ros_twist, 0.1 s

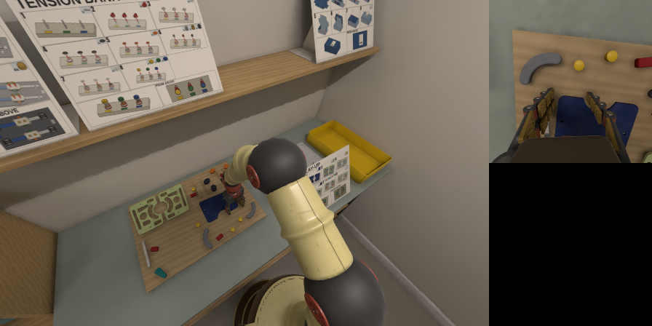R 455 340 28, 0 0 -100, -79 61 0, 70. Base. Camera 53 211 906, 63 12 -77, 19 -98 0

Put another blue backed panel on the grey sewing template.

twist: {linear: {x: 0.000, y: 0.000, z: 0.000}, angular: {x: 0.00, y: 0.00, z: 0.00}}
gripper: {position: 0.049}
cmd_vel: {linear: {x: 0.000, y: 0.000}, angular: {z: 0.00}}
